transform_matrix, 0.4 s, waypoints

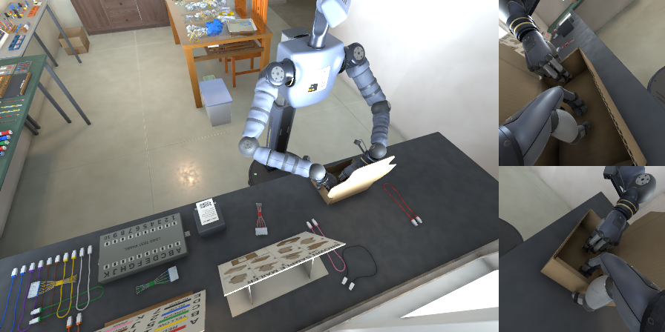R 479 -121 42, 5 -3 -100, 6 100 -2, 27, tips 15 26 124, 23 67 126, 7 68 125, -10 40 59, -22 39 59. L 477 31 17, 1 -2 -100, -4 100 -2, 19, tips 15 -32 123, 23 -66 125, 6 -67 125, -10 -41 65, -22 -39 59. Base. Camera 848 -732 1012, -54 28 -80, 44 90 2
right matrix: -0.997 0.057 0.051 0.479 0.056 0.998 -0.027 -0.121 -0.052 -0.024 -0.998 0.042; gripper: 0.027; thumb: 0.015 0.026 0.124; index: 0.023 0.067 0.126; middle: 0.007 0.068 0.125; ring: -0.010 0.040 0.059; little: -0.022 0.039 0.059
left matrix: -0.999 -0.037 0.013 0.477 -0.037 0.999 -0.024 0.031 -0.013 -0.024 -1.000 0.017; gripper: 0.019; thumb: 0.015 -0.032 0.123; index: 0.023 -0.066 0.125; middle: 0.006 -0.067 0.125; ring: -0.010 -0.041 0.065; little: -0.022 -0.039 0.059
base: 0.000 0.000 0.000

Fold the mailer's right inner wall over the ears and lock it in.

right matrix: -0.998 0.057 0.002 0.478 0.057 0.998 -0.014 -0.125 -0.003 -0.014 -1.000 0.069; gripper: 0.030; thumb: 0.015 0.023 0.124; index: 0.023 0.071 0.126; middle: 0.007 0.071 0.125; ring: -0.010 0.042 0.077; little: -0.021 0.039 0.058
left matrix: -0.999 -0.032 0.001 0.477 -0.032 0.999 0.000 0.036 -0.001 0.000 -1.000 0.047; gripper: 0.025; thumb: 0.015 -0.028 0.125; index: 0.024 -0.067 0.126; middle: 0.006 -0.066 0.125; little: -0.021 -0.039 0.059
